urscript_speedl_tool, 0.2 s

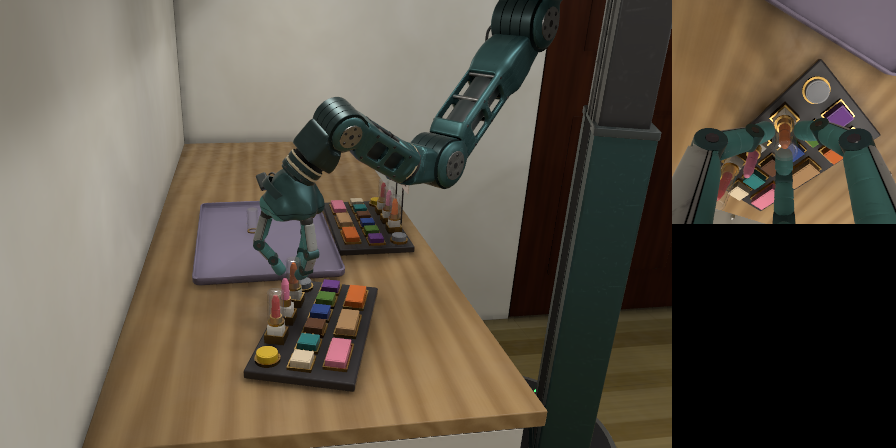R -62 426 873, 0 100 0, 99 0 11, 24, tips 0 -19 151, 18 10 151, -18 10 152. Base. Camera 510, 1 37 93, 100 -2 0

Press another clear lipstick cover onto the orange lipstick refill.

speedl(in_tool([0.000, 0.000, 0.000, 0.00, 0.00, 0.00]), a=5)
rq_move(195)
set_thumb([0.000, -0.015, 0.003])
set_index([0.012, 0.006, 0.003])
set_middle([-0.012, 0.006, 0.003])
set_base([0.000, 0.000, 0.00])
